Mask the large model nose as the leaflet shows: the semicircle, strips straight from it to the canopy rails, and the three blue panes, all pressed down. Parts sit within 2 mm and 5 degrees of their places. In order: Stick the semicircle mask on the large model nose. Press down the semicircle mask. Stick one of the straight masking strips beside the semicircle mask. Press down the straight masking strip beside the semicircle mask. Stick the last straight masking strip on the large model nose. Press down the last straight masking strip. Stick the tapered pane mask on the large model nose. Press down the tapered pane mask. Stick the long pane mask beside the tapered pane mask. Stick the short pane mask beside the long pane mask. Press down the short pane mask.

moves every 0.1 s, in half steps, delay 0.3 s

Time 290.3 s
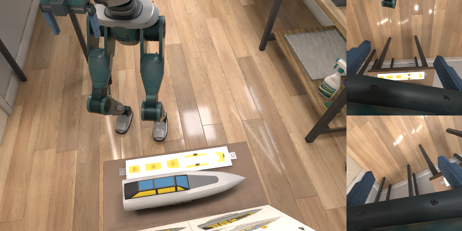C554 R429618404500600499599500486110e357579417 L498604427501600500599499485110e558556472

hold
B504502498
B514507492
B528514484
B541520477
B549524473
B552526471
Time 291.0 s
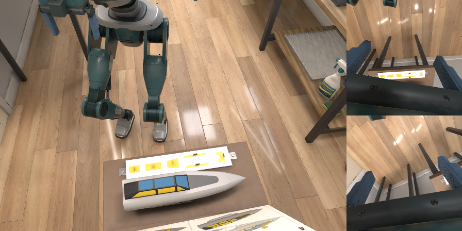C554 R429618401500600499599500485110e357579416 L498604423501600500599499484110e558556469

B551525471
B545522474
B535517480
B522511487
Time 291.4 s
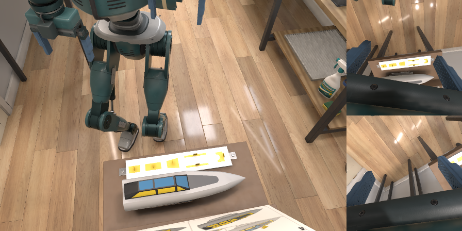C554 R428618377499600499597500476110e358579397 L500604392501600500597499475110e564556430

B509504495
hold
hold
hold
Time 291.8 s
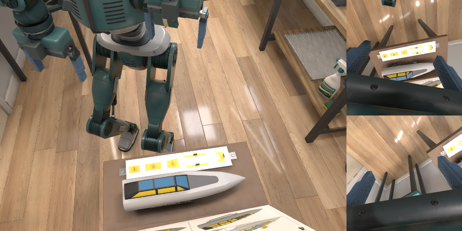C554 R427618365499600500596500472110e358579390 L499605378501600500596499471110e564556414

hold
hold
hold
L508512492500498500460
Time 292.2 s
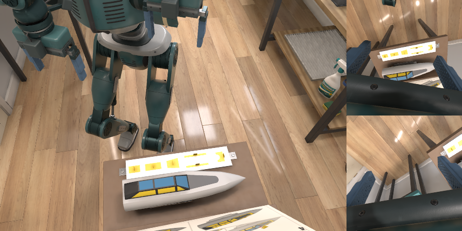C554 R427618366499600500596500472110e357579390 L499604379501600500596499471110e564556415

L519528482500494500460
L531546470500490500460
L540560460500488500460
L548572453500486500460e529566480
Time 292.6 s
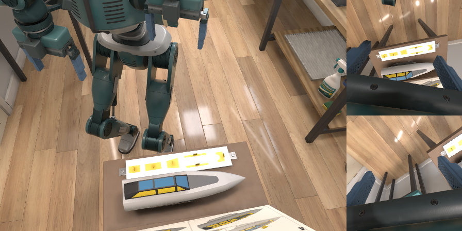C554 R427618366500600499596500472110e357579390 L500606378501600500596499472105e565557414

L553578448500484500460e528568486
L555580449498484498460e522560493
L555580449498484498460e514538501
L555580447498484498460e507516506
